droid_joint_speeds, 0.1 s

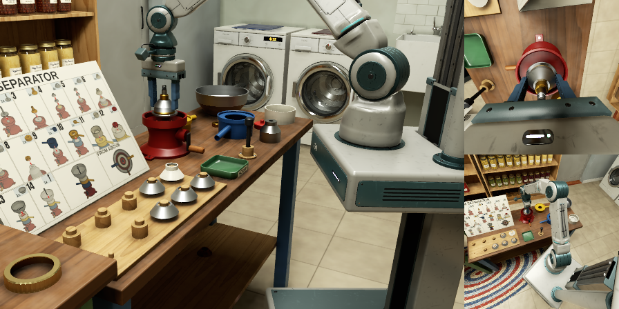R joints 37 39 21 92 -17 53 -72, 555 -212 138, -1 0 -100, 88 -47 0, 57. Torso joints 438. Base. Camera 452 1053 451, -7 -94 -34, -100 6 3

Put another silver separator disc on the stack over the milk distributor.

[-0.03, 0.00, -0.02, 0.00, -0.03, 0.01, 0.03, 0.32, 0.000, 0.000, 0.000, 0.00]
